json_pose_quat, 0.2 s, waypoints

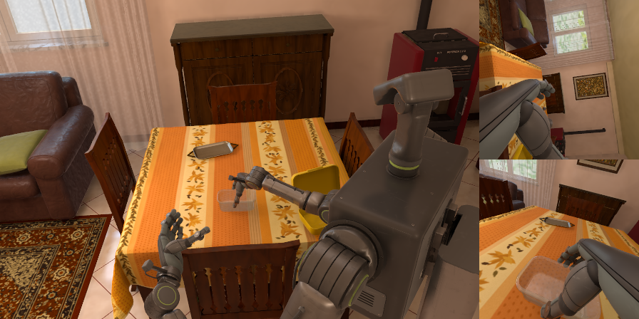R 810 -305 82, 34 16 -92, 61 -79 9, 92, tips 19 -1 148, 25 110 150, 4 109 149, -15 107 145, -32 111 128. L 560 186 429, -9 -92 39, -94 21 27, 114, tips 16 32 135, 25 -144 135, 5 -144 136, -15 -145 132, -33 -139 110. Camera -134 777 1214, 54 -64 -55, -79 -61 -5
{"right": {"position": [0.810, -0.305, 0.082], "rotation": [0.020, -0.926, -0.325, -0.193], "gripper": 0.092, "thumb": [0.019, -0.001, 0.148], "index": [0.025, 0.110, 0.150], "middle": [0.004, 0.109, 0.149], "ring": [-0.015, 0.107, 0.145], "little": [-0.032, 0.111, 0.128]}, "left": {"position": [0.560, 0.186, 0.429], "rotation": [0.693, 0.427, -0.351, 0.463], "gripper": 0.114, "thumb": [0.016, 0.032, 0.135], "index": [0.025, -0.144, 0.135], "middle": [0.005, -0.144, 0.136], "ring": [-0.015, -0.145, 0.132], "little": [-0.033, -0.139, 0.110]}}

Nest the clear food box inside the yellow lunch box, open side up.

{"right": {"position": [0.776, -0.294, 0.122], "rotation": [0.022, -0.923, -0.332, -0.193], "gripper": 0.078, "thumb": [0.018, 0.010, 0.149], "index": [0.025, 0.106, 0.150], "middle": [0.005, 0.107, 0.149], "ring": [-0.015, 0.106, 0.145]}, "left": {"position": [0.559, 0.186, 0.429], "rotation": [0.694, 0.426, -0.353, 0.461], "thumb": [0.017, 0.033, 0.135], "middle": [0.005, -0.144, 0.137], "little": [-0.034, -0.141, 0.108]}}
